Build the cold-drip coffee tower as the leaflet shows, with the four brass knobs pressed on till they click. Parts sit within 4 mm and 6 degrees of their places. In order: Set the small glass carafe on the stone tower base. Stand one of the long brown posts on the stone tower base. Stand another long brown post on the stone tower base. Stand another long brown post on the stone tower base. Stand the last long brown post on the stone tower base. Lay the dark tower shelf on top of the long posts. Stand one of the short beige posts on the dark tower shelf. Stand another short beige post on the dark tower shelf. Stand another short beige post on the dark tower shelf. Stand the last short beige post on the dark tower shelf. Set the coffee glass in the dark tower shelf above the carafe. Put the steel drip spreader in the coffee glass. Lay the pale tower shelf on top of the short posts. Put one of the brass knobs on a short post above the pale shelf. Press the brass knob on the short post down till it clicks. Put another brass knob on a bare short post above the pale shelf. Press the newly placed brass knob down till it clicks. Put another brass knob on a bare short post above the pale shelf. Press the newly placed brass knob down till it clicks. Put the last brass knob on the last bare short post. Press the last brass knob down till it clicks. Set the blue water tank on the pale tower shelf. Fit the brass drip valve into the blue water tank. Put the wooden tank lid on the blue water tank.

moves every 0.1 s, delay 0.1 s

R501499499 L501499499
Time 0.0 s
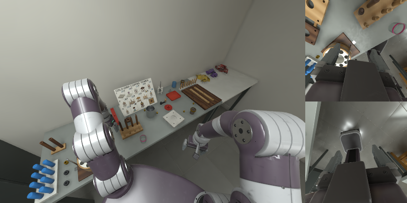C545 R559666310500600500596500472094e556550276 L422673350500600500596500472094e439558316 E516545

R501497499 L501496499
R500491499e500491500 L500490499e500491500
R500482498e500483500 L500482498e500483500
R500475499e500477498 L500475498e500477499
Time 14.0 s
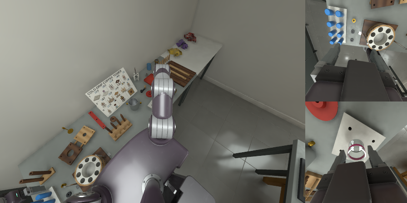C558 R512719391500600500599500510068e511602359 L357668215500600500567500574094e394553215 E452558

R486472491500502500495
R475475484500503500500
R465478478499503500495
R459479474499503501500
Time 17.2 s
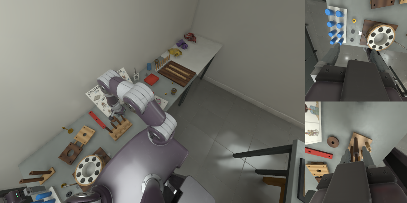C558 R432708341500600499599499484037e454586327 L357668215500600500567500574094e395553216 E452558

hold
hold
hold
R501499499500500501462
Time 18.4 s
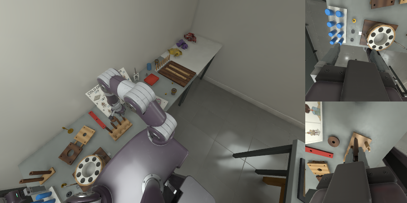C558 R434703342499600500599500484017e455584327 L357668215501600500567500574094e395553216 E452558

R535480519
R544481524
R549481526
R550482526
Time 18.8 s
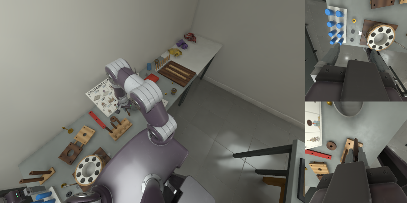C558 R448695350499600499599501484017e465576331 L357668215501600500567500574094e395553216 E452558

R551483526
R551485527
R552486527
R552487527
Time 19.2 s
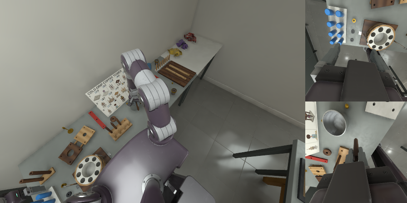C558 R468689361499600499599501484017e480569337 L357668215501600500567500574094e395553216 E452558

R553487527
R553489527
R553491527
R553493527
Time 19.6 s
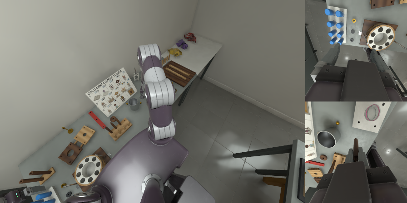C558 R490684372499600499599501484017e495566342 L357668215500600500567500574094e394553216 E452558

R553495528
R553498528
R553503528
R550510526
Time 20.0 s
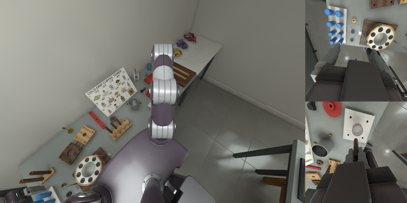C558 R511682384499600499599501484017e509567346 L356668215500600500567500574094e394553216 E452558

R545518523
R535526517
R522533510
R511534504
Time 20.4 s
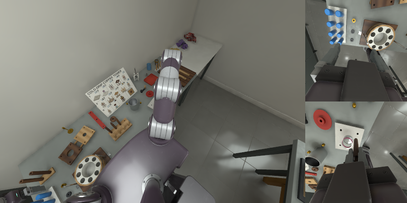C558 R527691393499600499599500484017e520577352 L356668215500600500567500574094e394553216 E452558

R504528501501500500500
R500518499
R500508498
hold
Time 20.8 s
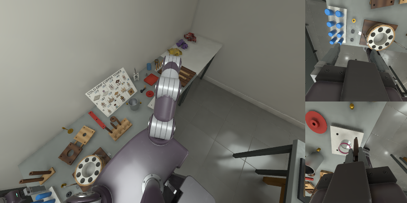C558 R528701393499600499599500484017e522587356 L356668215500600500567500574094e394553215 E452558

hold
R500499499
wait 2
R500499498
hold
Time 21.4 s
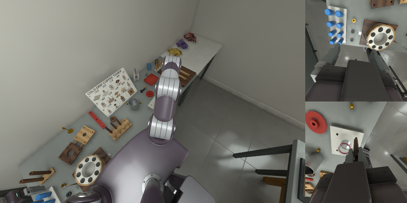C558 R529701394500600499599500484017e522587356 L356668215500600500567500574094e394553216 E452558

hold
R500499499
hold
R500500499
R501504497
R501509496
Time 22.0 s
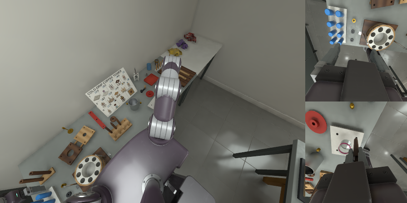C558 R528702393500600499599500484017e522587356 L356668215500600500567500574094e394553216 E452558

R501510496
R501508498
R501507499
R500507499
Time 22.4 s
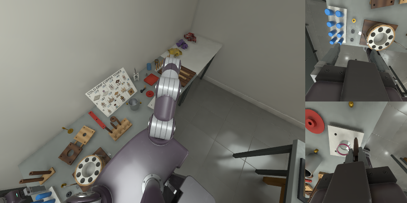C558 R529706392499600499599500484017e522590357 L356668215500600500567500574094e394553216 E452558

R500509499
R500511498
R501507498
hold
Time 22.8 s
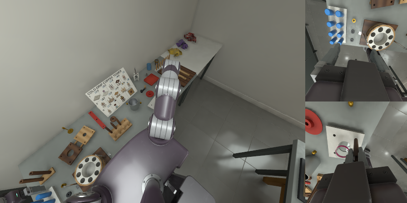C558 R529710392500600500599500484017e522594357 L356668215500600500567500574094e394553216 E452558

hold
hold
hold
R500500499500500500513
hold
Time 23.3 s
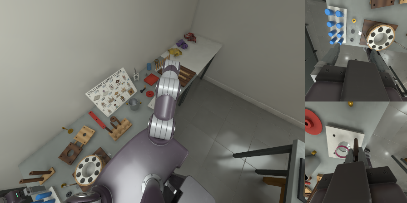C558 R529710392499600500599501484017e523594357 L356668215500600500567500574094e394553216 E452558

hold
hold
R500496499
R501486499
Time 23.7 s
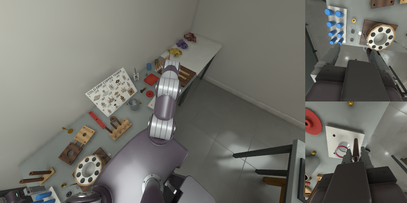C558 R529710392499600500599500484030e523595357 L356668215500600500567500574094e394553216 E452558

R501474500
R501462500
R499457499
R496463497
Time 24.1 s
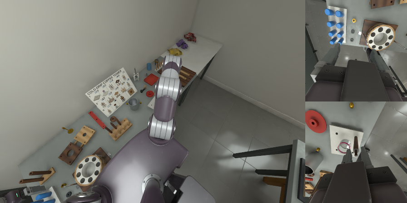C558 R529699392500600500599500484030e522587355 L356668215500600500567500574094e394553216 E452558

R490472493
R478482487
R467488481499500500503
R458492475
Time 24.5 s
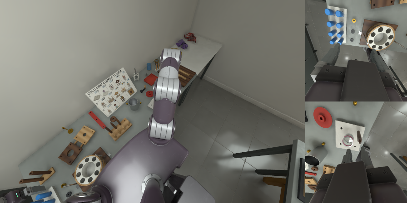C558 R522689389500600500599500484030e518576351 L356668215500600500567500574094e394553216 E452558

R452494472500500500500
R450495471
R450497470
R451498470
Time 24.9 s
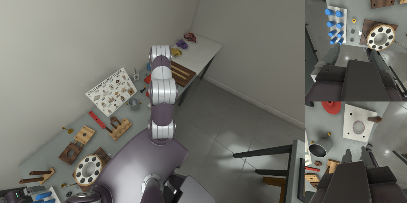C558 R503686378501600500599499484033e507569346 L357668215500600500567500574094e394553216 E452558

R451499470499500501503
R450499471
R450499471
R450500471500500501500
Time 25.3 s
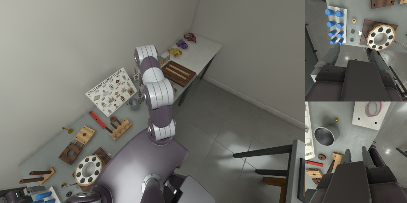C558 R482686366501600500599499484036e493566341 L357668215500600500567500574094e394553216 E452558

R451501470
R450501470
R450501471500500501503
R450502471
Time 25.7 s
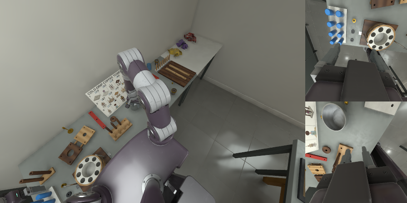C558 R462687353501600500599499484037e478566334 L357668215500600500567500574094e395553216 E452558

R450502471
R450502471
R451503471
R454503473
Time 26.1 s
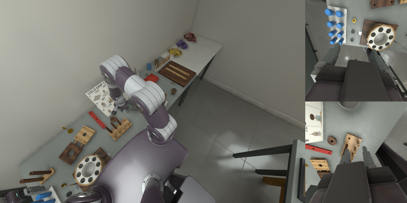C558 R441688342501600501599499484039e465568325 L357668215500600500567500574094e395553216 E452558

R460503476
R469503482
R478503488
R489502494
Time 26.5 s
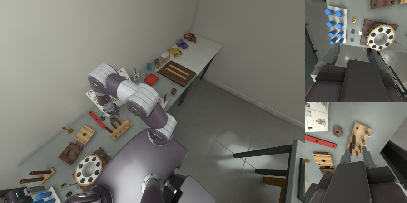C558 R426689333501600501599499484039e456571317 L357668215500600500567500574094e395553216 E452558

hold
hold
hold
R501499500500500500500
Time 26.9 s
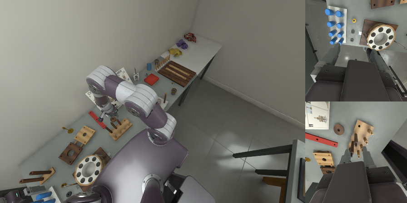C558 R424689332500600500599500484039e454573316 L357668215500600500567500574094e395553216 E452558

R501501500
R501510501
R502521502
R502527501
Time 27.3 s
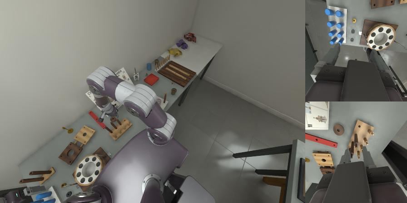C558 R424692332500600500599500484039e453574317 L357668215500600500567500574094e395553216 E452558

R502527500
R502527500
R502527500
R502524500
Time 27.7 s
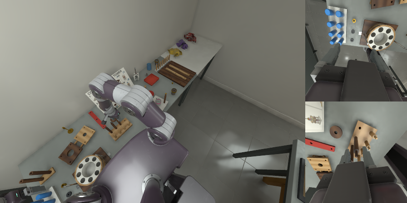C558 R424704332501600500599499484039e450583319 L357668215500600500567500574094e395553216 E452558

R502518500
R502510500
hold
hold
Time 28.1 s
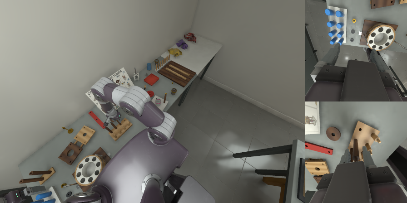C558 R424711332500600500599500484039e448591320 L357668215500600500567500574094e395553216 E452558

R501499500500500500461
hold
R501499500
hold
R501497500
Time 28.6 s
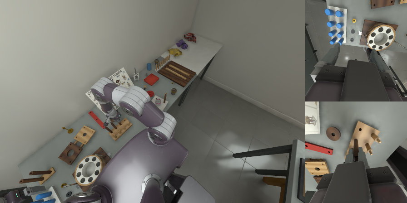C558 R424711332501600500599499484017e448591320 L357668215500600500567500574094e395553216 E452558

R501487500
R502476501
R507474505
R515478511500501500500
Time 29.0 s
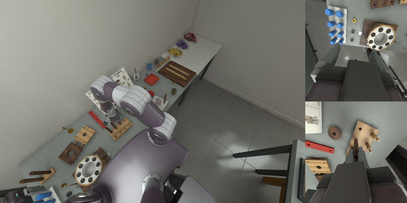C558 R424706332500600500599500484017e449586319 L357668215501600500567500574094e395553216 E452558

R525485521500502500500
R534489529500503500500
R541493535500504500500
R545495537500504499500
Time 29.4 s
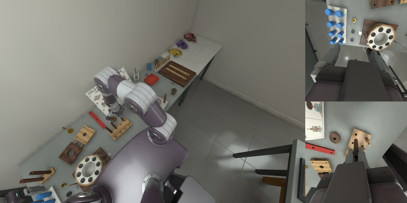C558 R433699340500600500598500481017e456579325 L357668216501600500567500574094e395553216 E452558

R546496537500504499500
R546496538500504499500
R546497538501504500500
R545499538501504500500
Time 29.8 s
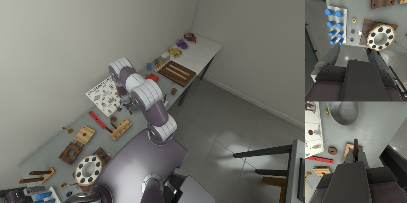C558 R451697356500600499597500476017e468577336 L357668215500600500567500574094e395553216 E452558

R545500538501504499500
R546500538500504499500
R546500538500504499500
R546500538501504499500
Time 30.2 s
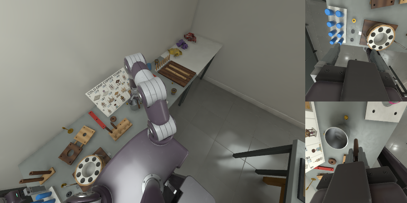C558 R469697371499600499595500470017e482578345 L357668215500600500567500574094e395553216 E452558

R546501538501504499500
R545501538501504500500
R545502538500504500500
R545502538501504499500
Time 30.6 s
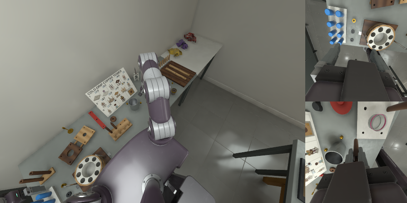C558 R487697387499600499594500465017e495582353 L357668215500600500567500574094e394553216 E452558

R542502535501503499500
R537503531501503499500
R527506522
R517508513
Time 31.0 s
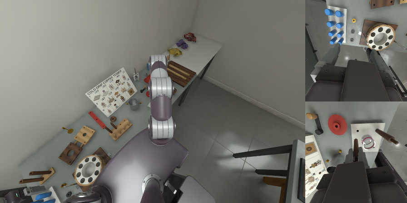C558 R504698402500600499592500460017e506588358 L357668215500600500567500574094e394553215 E452558

R508505506
R503501502501501500500
hold
R500499498
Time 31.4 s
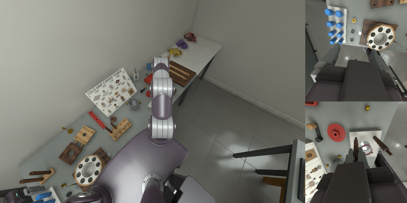C558 R508701406500600500591500459017e509592360 L357668215500600500567500574094e394553215 E452558

R500500498
R499506498
R499511497
R500511497
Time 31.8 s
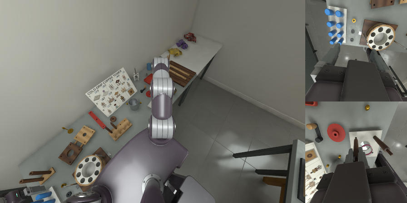C558 R508702406500600500591500459017e509593360 L357668215500600500567500574094e394553216 E452558

R500508498
R500507499
R500508499
R501510499
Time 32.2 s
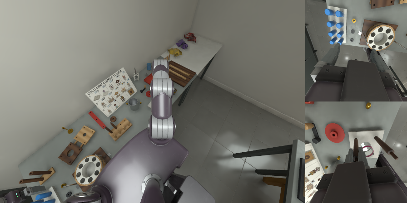C558 R508706405500600500591500459017e509596361 L357668215500600500567500574094e394553215 E452558

R501511498
R500507499
R500502499
hold
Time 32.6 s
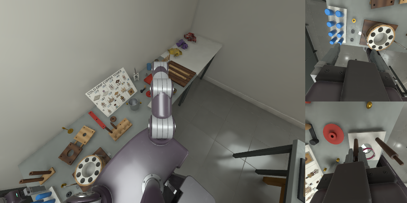C558 R508710405500600500591500459017e509600361 L357668215500600500567500574094e394553215 E452558

hold
R500500498499500500513
hold
hold
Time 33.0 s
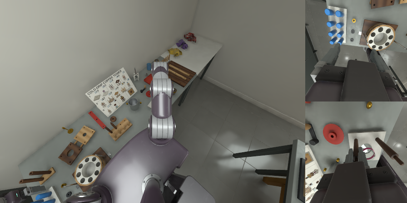C558 R508710405500600500591499459029e509600361 L357668215500600500567500574094e394553216 E452558

hold
R501491500
R501479500
R500467500
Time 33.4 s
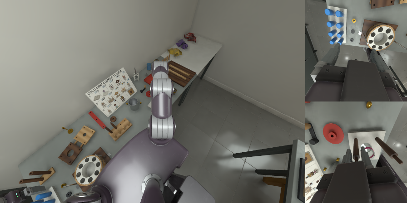C558 R508708405500600500591500459030e509599361 L357668215500600500567500574094e394553215 E452558

R500458500
R498459498
R494467493500499500500
R485478486
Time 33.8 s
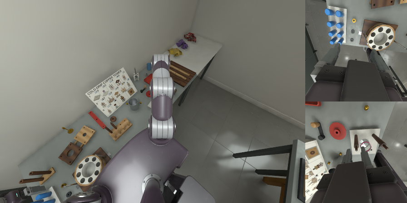C558 R508693405500600500591500459030e508587358 L357668215500600500567500574094e394553216 E452558

R474485477500498500500
R465490469499497500503
R460493463499496500500
R457495461499496501500
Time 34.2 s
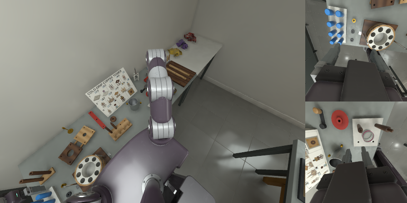C558 R496687394501600500592500462033e502577353 L357668215500600500567500574094e394553215 E452558

R456496460500497501500
R456497460500497500500
R457498460499496500500
R457499461499496501503
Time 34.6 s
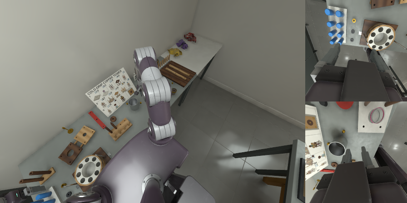C558 R478686378501600501594499467033e491571346 L357668215500600500567500574094e394553216 E452558

R456500461499496501500
R456500461499497501504
R456500460499497501500
R456500460500496501500
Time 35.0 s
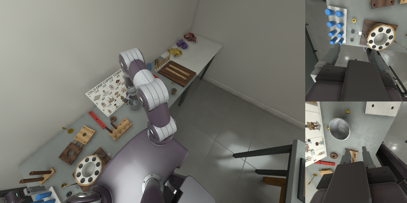C558 R460686362501600500596499471037e479568337 L357668215500600500567500574094e395553216 E452558

R456501460500496501500
R457502460499496501500
R456502461499496501500
R456502461499496501500
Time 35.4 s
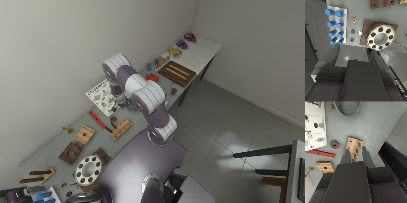C558 R442687346501600500597500477037e466568327 L357668215500600500567500574094e395553216 E452558

R456502461499496501500
R458503462499497501500
R461503465500497501500
R468503471500497501500
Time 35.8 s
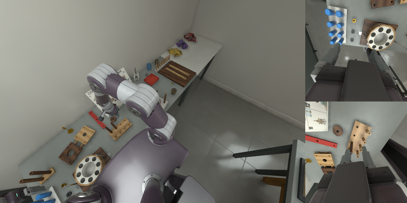C558 R424688330501600500598499481037e456571316 L357668215500600500567500574094e395553216 E452558

R477503479
R487503487499499501500
R495501494
R499499499
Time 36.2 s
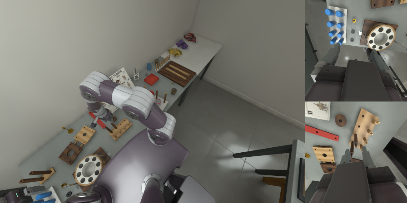C558 R416689322500600500599500484037e450574310 L357668216500600500567500574094e395553216 E452558

hold
hold
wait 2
R502500501
hold
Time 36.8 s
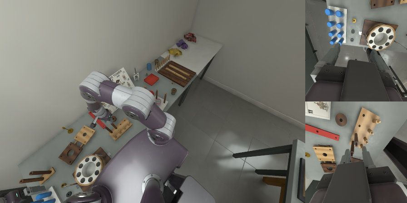C558 R415689322500600500599500484037e450574310 L357668215500600500567500574094e395553216 E452558

hold
hold
R502510501
R503521501
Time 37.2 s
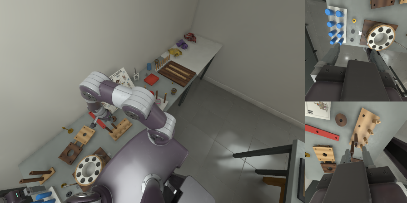C558 R415689323500600500599500484037e450574310 L357668215500600500567500574094e395553216 E452558

R503528501
R502528501500500500500
R503528500
R503527499
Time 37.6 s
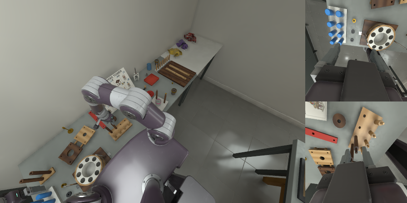C558 R416700323500600500599500484037e446582312 L357668215500600500567500574094e395553216 E452558

R502523499
R502518500
R501510500
hold
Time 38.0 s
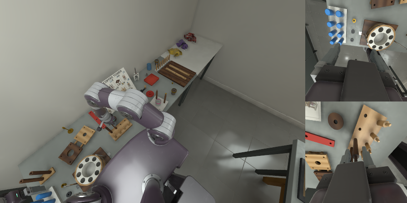C558 R416710323500600500599500484037e444591313 L357668215500600500567500574094e395553216 E452558

R501499500
R502499500500500500463
hold
hold
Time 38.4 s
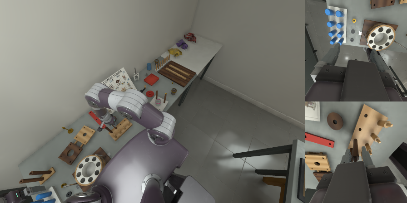C558 R416711323500600500599500484019e444592313 L357668215500600500567500574094e395553216 E452558

R501499500
R501497500
R501487500
R502476501
